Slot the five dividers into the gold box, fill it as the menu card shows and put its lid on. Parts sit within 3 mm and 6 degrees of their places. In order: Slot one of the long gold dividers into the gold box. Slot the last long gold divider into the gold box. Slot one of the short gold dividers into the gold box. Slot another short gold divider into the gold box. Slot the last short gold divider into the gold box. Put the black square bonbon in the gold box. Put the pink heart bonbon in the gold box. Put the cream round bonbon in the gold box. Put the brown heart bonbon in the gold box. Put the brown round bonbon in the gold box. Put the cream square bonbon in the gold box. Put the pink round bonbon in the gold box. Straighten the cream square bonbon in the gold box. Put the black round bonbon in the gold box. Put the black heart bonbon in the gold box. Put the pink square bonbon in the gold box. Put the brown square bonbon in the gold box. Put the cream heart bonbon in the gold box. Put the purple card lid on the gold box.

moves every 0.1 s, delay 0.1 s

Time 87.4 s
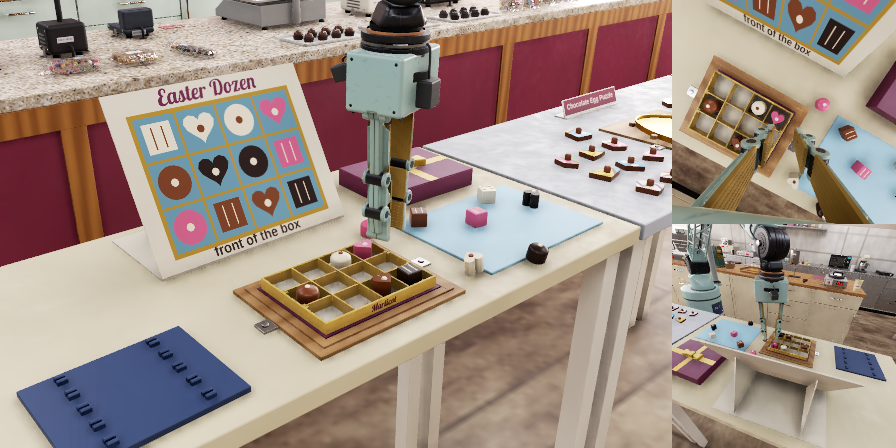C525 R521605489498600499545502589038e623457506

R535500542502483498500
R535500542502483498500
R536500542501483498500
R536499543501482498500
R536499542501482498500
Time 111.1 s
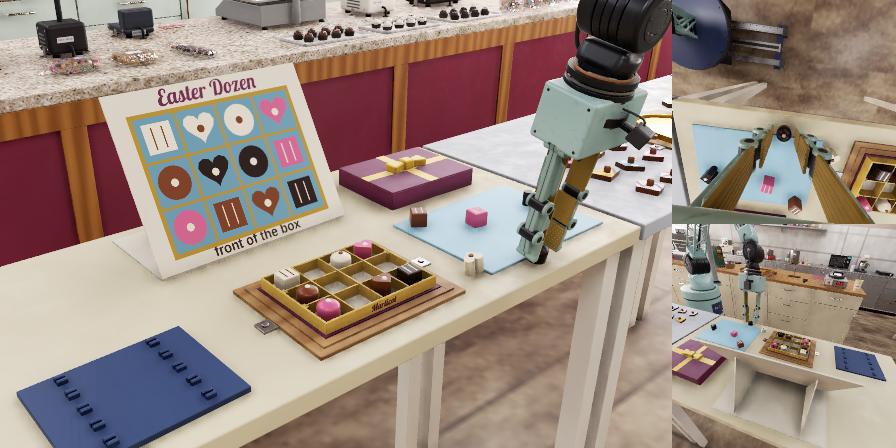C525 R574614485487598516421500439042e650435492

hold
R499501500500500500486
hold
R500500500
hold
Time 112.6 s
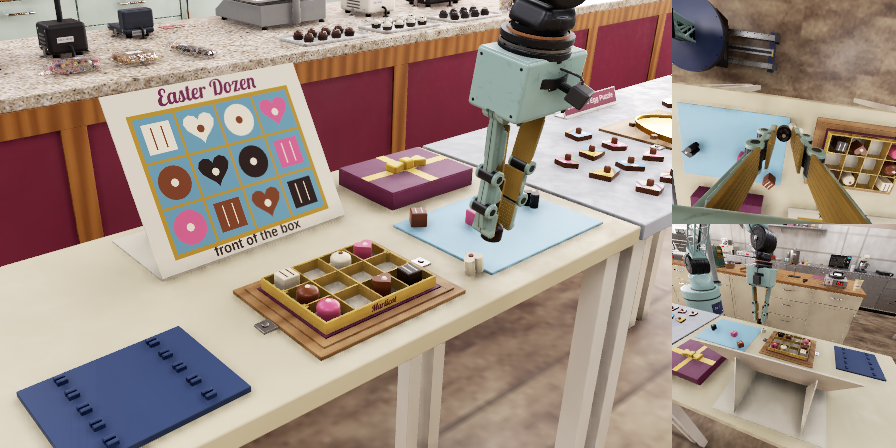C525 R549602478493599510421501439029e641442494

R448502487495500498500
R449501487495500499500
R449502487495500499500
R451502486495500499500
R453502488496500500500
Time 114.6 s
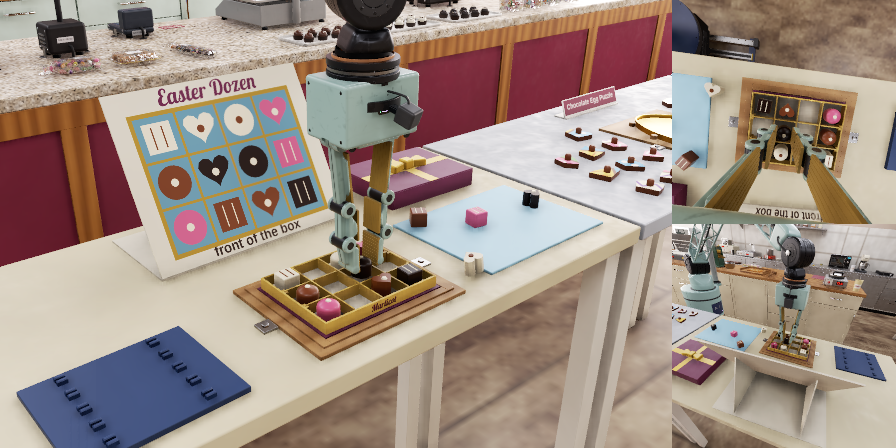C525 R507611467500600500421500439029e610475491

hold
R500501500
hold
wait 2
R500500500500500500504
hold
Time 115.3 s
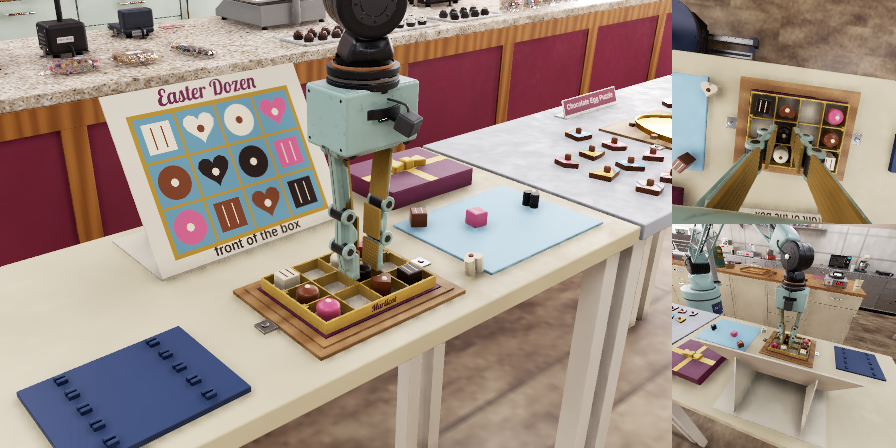C525 R507612467500600500421500439029e610475491

R500497500
R500493500
R501487501500500500506
R502484502
R511486510
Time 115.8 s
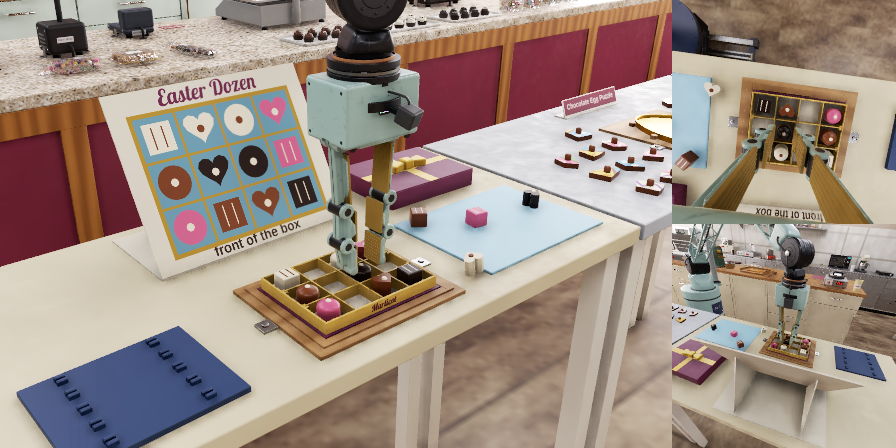C525 R507608468500600500421500439039e612473492

R524492522500499500500
R535496532
R539498535500499500500
R541499537500499499500
R541499537500499498500
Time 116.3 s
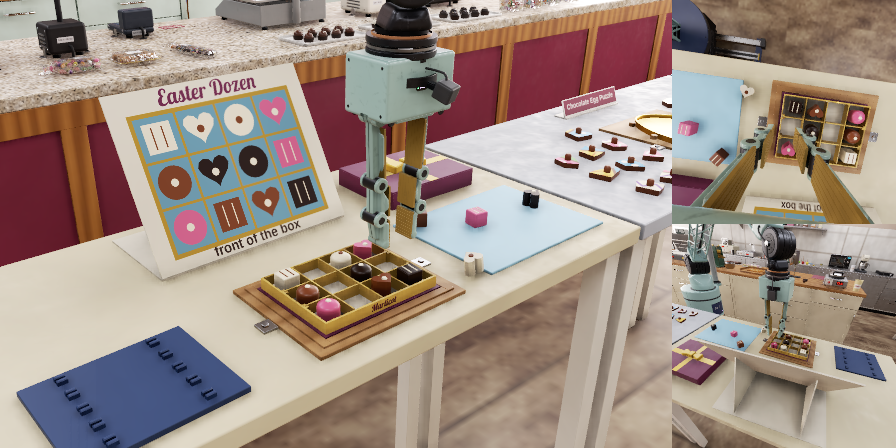C525 R523605482498600499422498437039e624456501

R541500537501499498500
R541500537501498498500
R541499537
R540499537501499498500
R541499537501498498500
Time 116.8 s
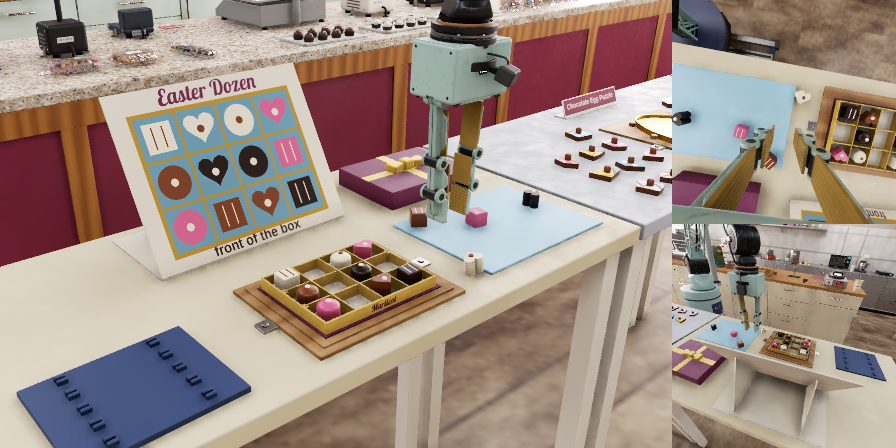C525 R546605502498600499424498436039e638442512

R540500537
R541500537501499498500
R541500537501498498500
R540500536
R538500535502499498500
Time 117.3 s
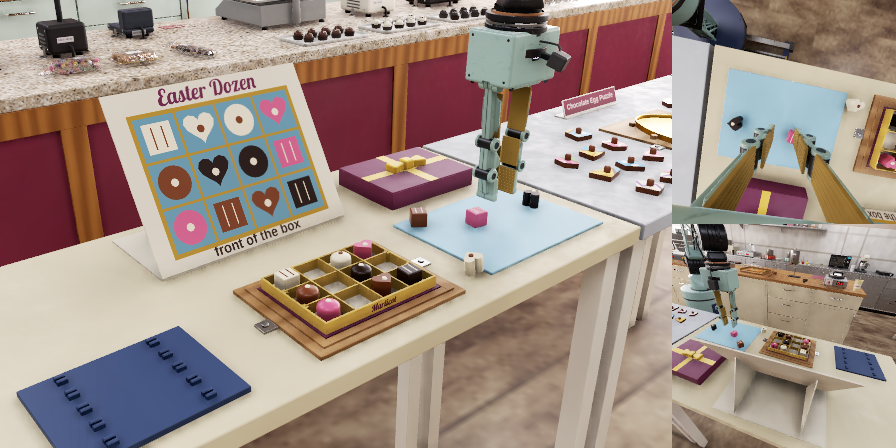C525 R568605522498600498426498433039e650432523

R534500531
R528502526
R519505518
R511506510
R504505504
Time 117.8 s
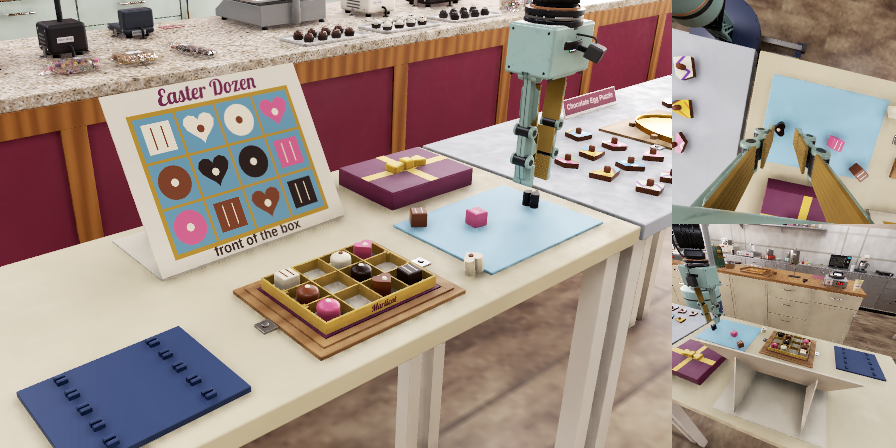C525 R584606535499600499426498433039e657428529

hold
hold
R500500500
hold
R500504500
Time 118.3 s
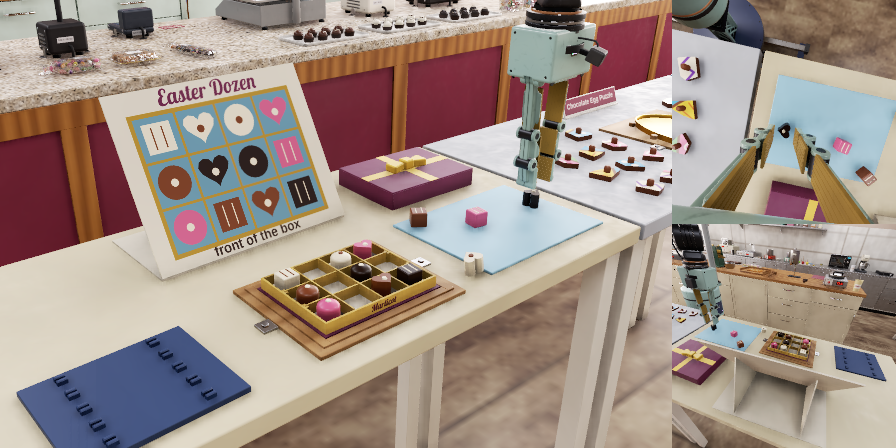C525 R584607536500600500426500433039e656429529

R500510500
R500514500
R500514500
R500509500
R500504500
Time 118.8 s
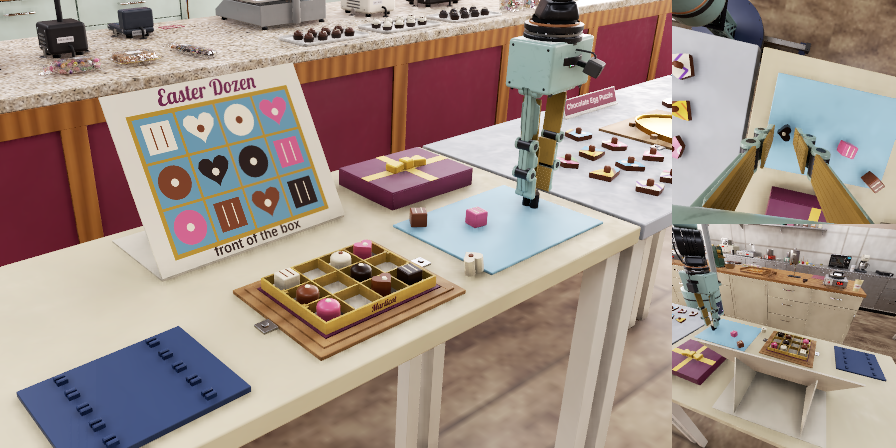C525 R584613536500600500426500433039e651432529

hold
hold
R500500500500499500487
hold
hold
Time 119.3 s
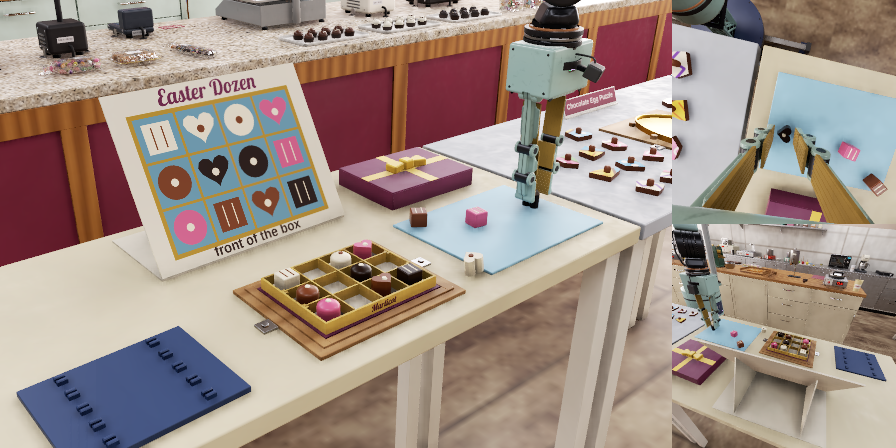C525 R584613536500600500427500432034e651432529

hold
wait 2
R500497500
R500491500
R496484496500501500500
R488477489500503500500
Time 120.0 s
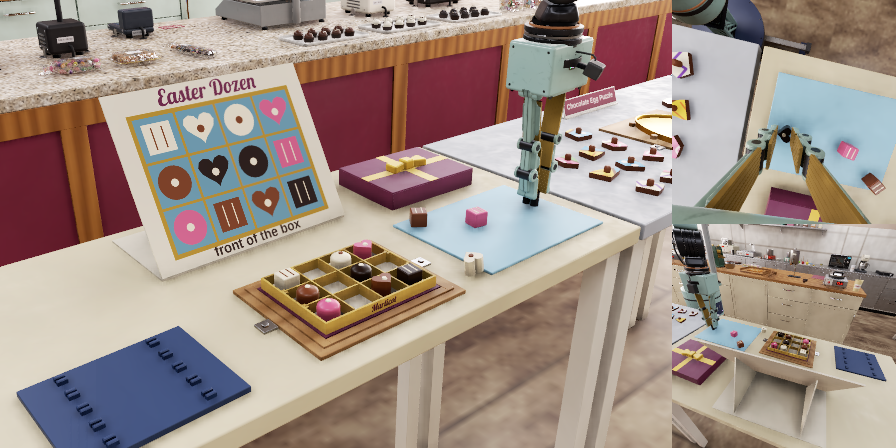C525 R584610536500600500427500432026e654430529

R478478481500508500500
R469486473500514499500
R462495467499519499500
R460499465499523500500
R461500465500525501500
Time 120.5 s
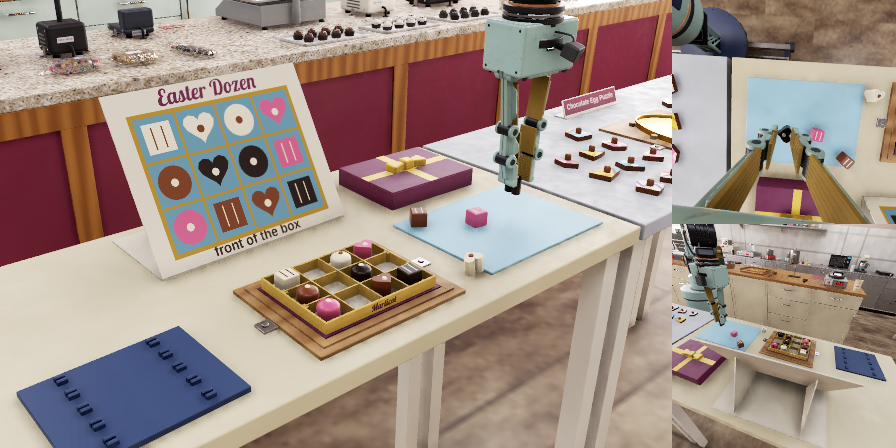C525 R569602522501600500412501452026e648433521

R461501464500525501500
R461501465499525501500
R460501466499525502500
R460501465499525502500
R461501465499525502500
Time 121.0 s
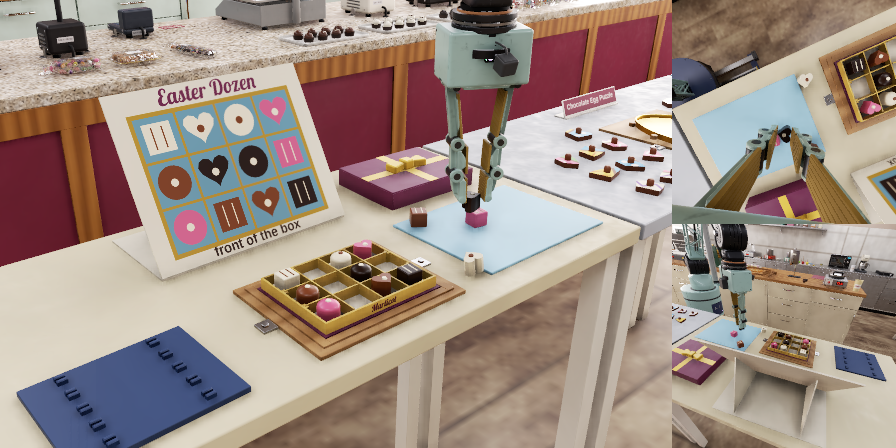C525 R547602504502600501400502498026e636444510

R461501465499525502500
R461501465499525502500
R460501465499525502500
R460501466499524502500
R460502465499524502500
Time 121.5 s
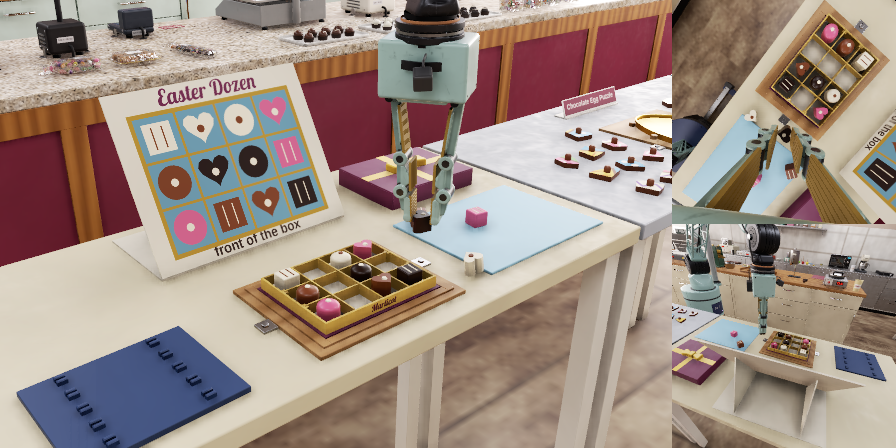C525 R526602485502600501410501544026e623458500

R461502465499525502500
R462501466499523502500
R463501467499519502500
R467502472499513502500
R473504477499507502500
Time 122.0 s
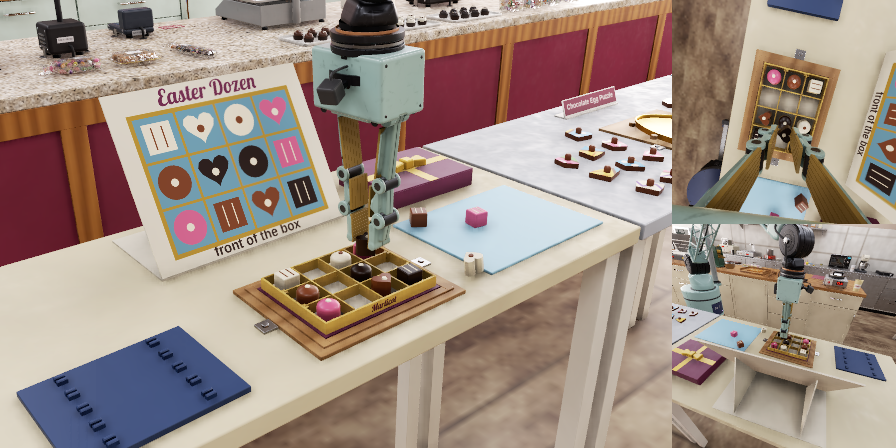C525 R506602467502600501435501576026e610476490

R481504484499503502500
R488505490
R494504495
hold
hold
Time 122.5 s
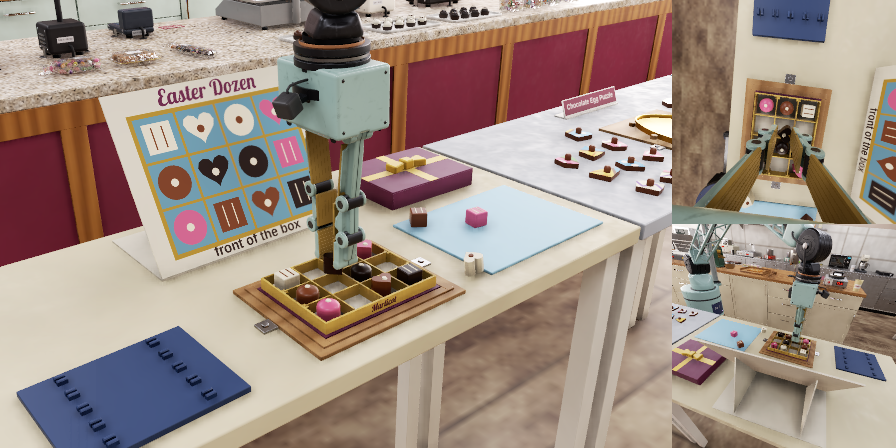C525 R498604460501600500439500579026e606483487

hold
hold
R500504500
R500509500
R500514500
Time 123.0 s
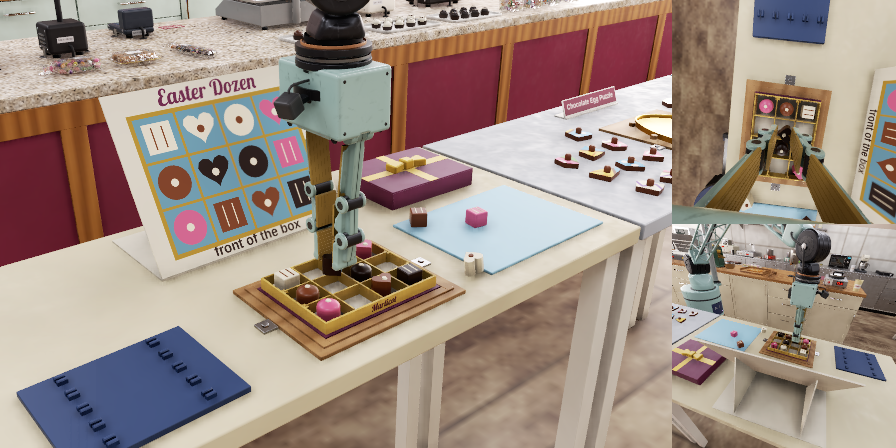C525 R498605460500600500439500579026e606483487

R500516500
R500513500
R500508500
R500503500
R500501500
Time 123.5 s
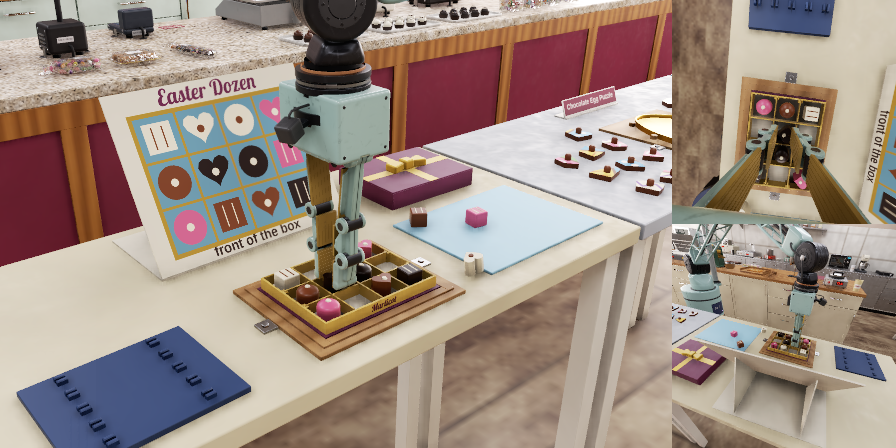C525 R498611460500600500439500579026e605485487

hold
hold
R500500500500500500503
hold
R500497500
R500492500
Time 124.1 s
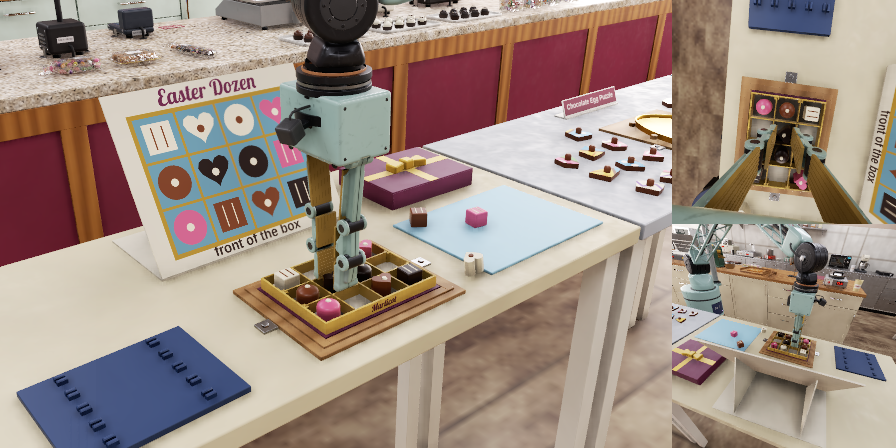C525 R498612460500600500439500579029e605485487

R501487501500500500509
R503484503
R511487511
R524493524500501500500
R535497535500502500500
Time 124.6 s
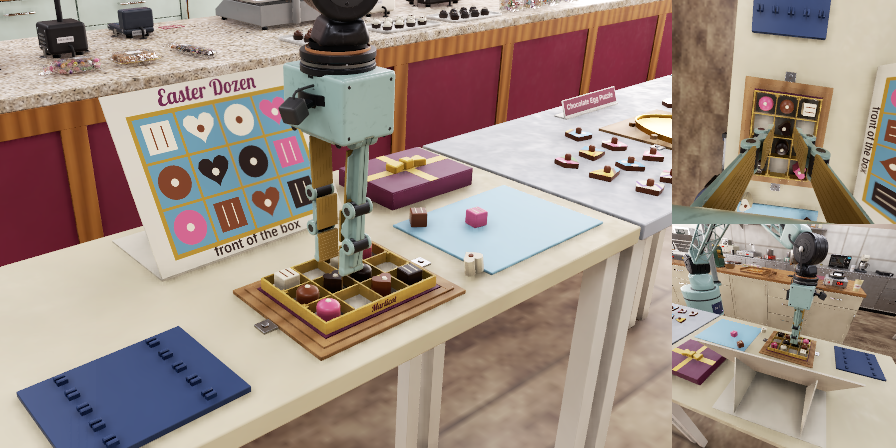C525 R502605463500600500439500579038e610476490

R539497539500503500500
R539498538500504499500
R540499539500504498500
R540500539501503498500
R540499539501503498500
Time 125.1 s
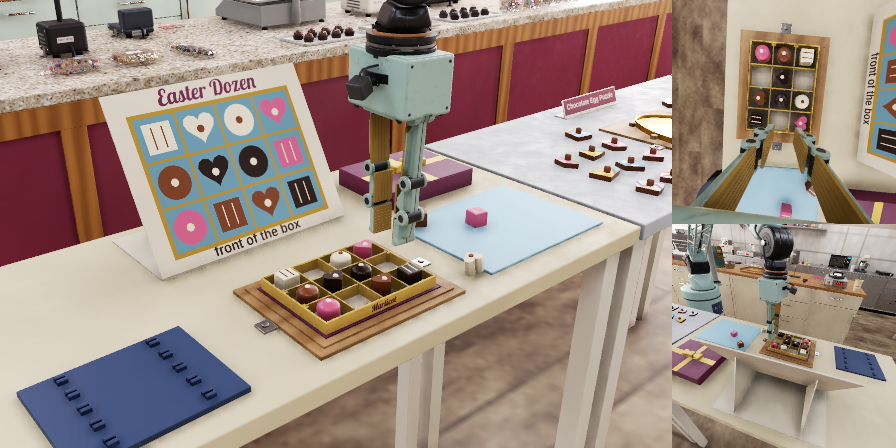C525 R523605484499600499444500583038e624456503

R539499539501504498500
R539500540501504498500
R539500538501503498500
R537500537501503498500
R533500533501503498500
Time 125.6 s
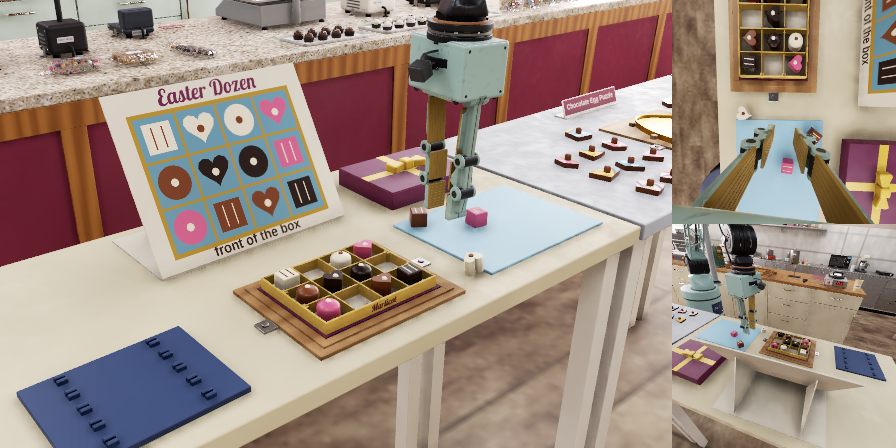C525 R545605505498600499449500586038e637442514

R527502528
R519504519
R510506511
R505505505
hold
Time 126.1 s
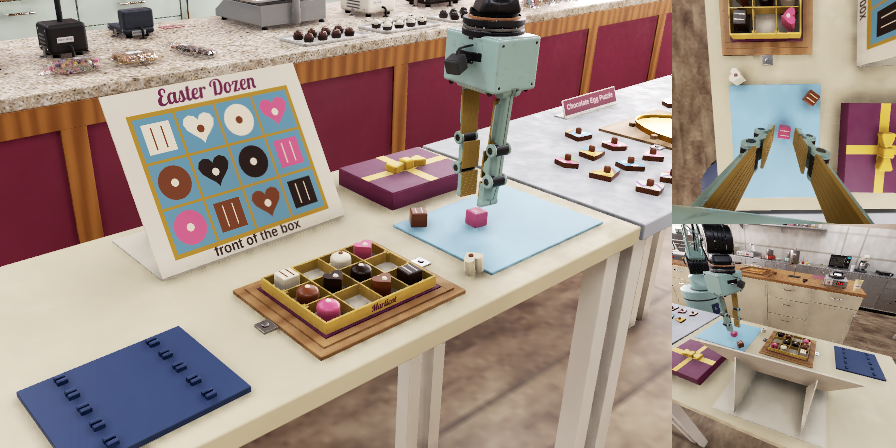C525 R556606516499600499451501587038e641439519

hold
hold
R500504500
R500507500
R500511500
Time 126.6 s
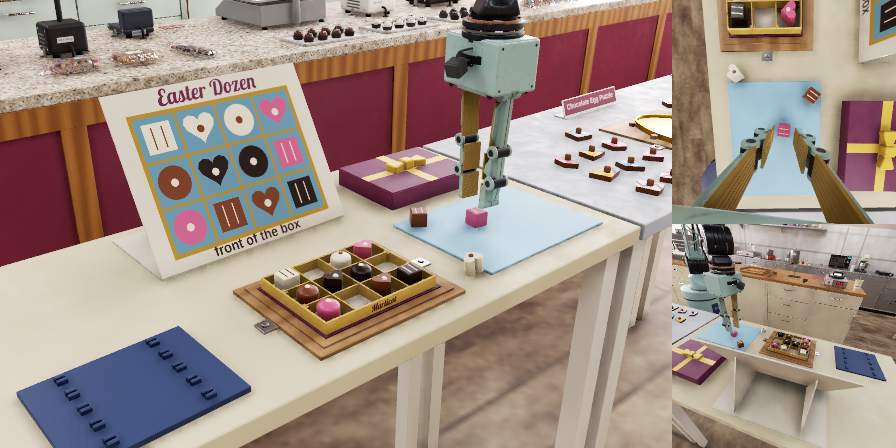C525 R556608516500600500451500587039e639440519

R500513500
R500512500
R500507500
hold
hold
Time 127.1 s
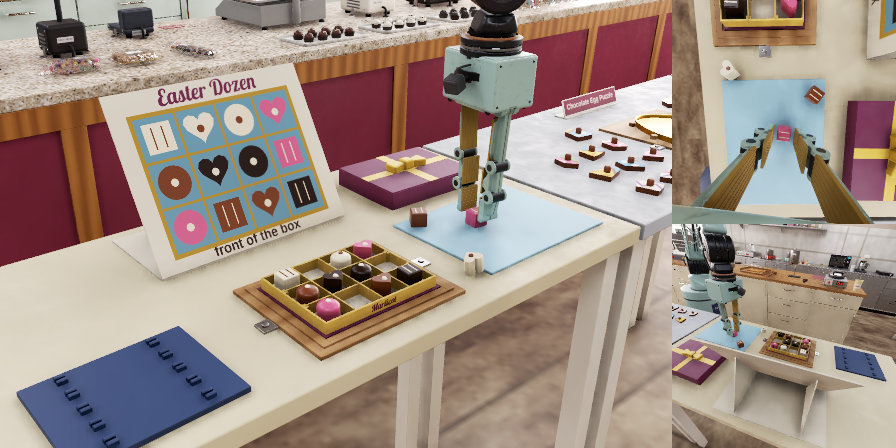C525 R556613516500600500451500587038e637442519

R500500500
hold
R500501500500500500486
R501500500
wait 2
R500499500
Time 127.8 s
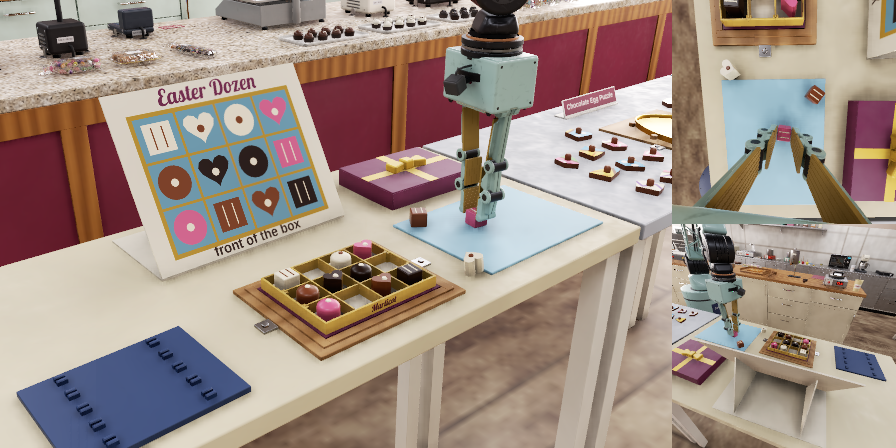C525 R556613516500600500451500587025e637442519

R500494500
R498488499
R492480492500499500500
R484476484
R475481473500497500500
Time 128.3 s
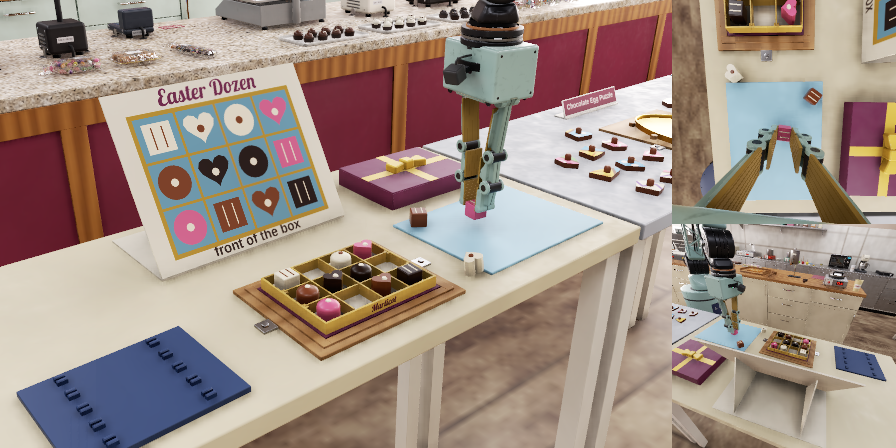C525 R554606514500600499450500587025e640440517

R468490465500496500500
R464498461500496499500
R463500461500496500500
R463502461500495501500
R464501461499495501500
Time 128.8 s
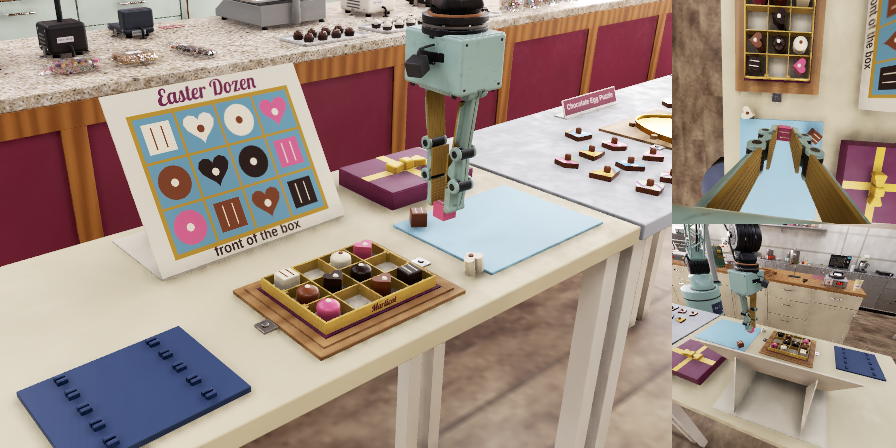C525 R536602495501600501444500583025e629450506

R465501463499496502500
R468501466499496502500
R473502470
R478503477
R486504485499499502500
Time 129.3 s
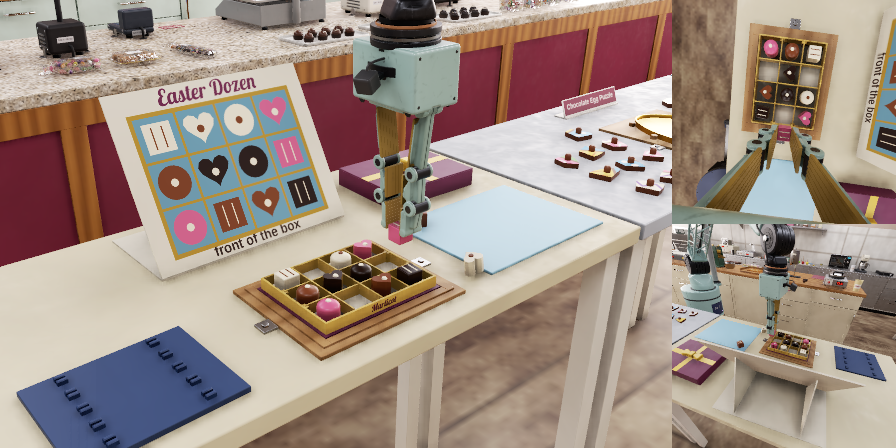C525 R519602477502600501439500579025e619462496

R493504492
R497504498
R499501500
hold
hold
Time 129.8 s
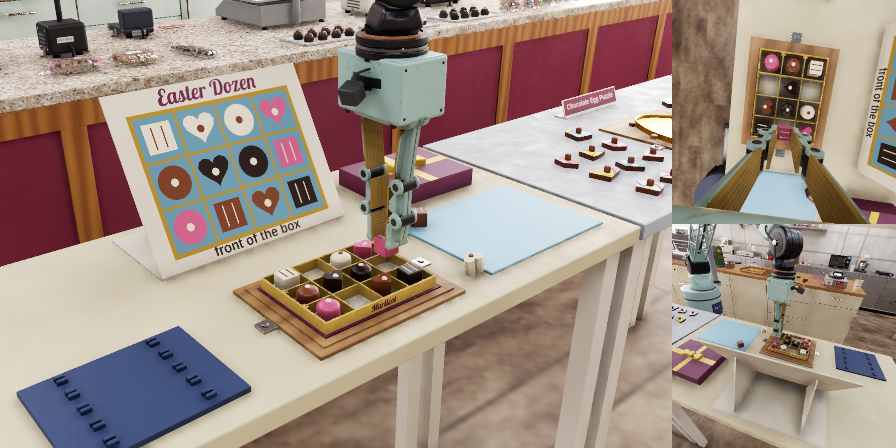C525 R516604474500600500438500579025e618464495

R500504500
R500509500
R501514501
R501515501
R501512501
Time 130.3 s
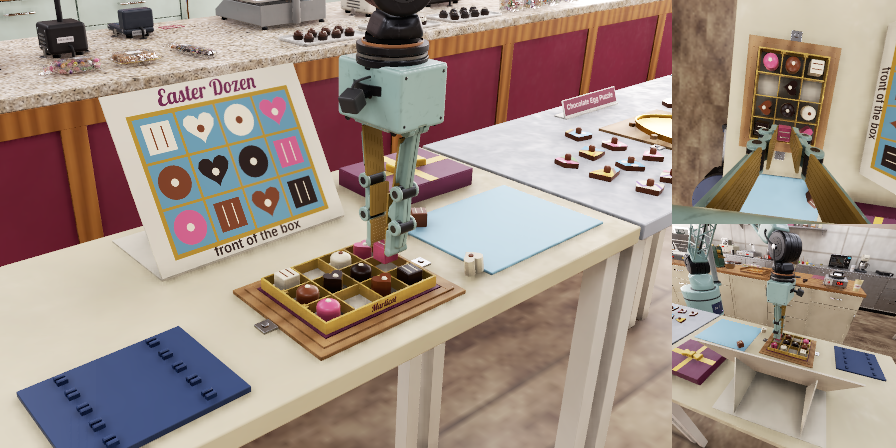C525 R516608474500600500438500579025e617466495

R501509500
hold
hold
hold
R500500500500500500503
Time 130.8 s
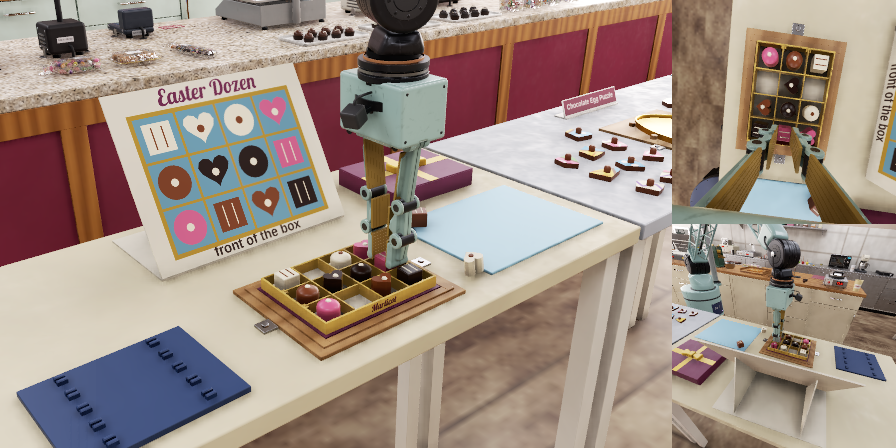C525 R517611474500600500438500579025e616466495

hold
R500499500
R500495500
R500490501500500500510
R501486503
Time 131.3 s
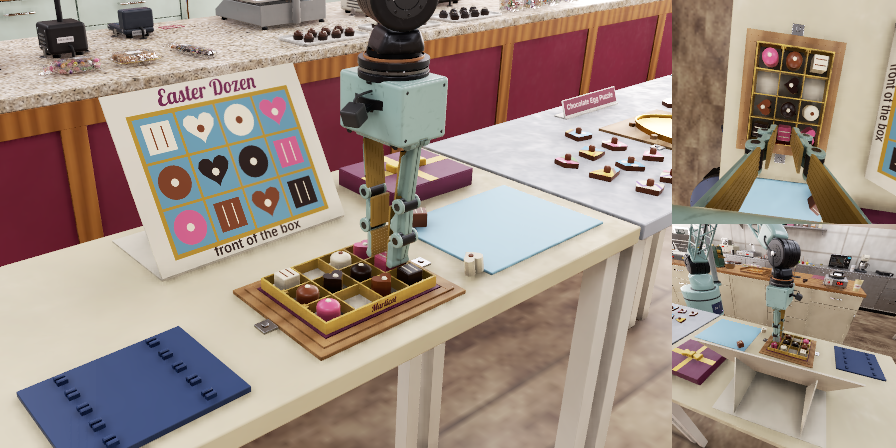C525 R517610474500600500438500579031e617465495

R502485508500502500500
R508489524500509500500
R515495541500517500500
R519499550499523500500
R520499551499526499500
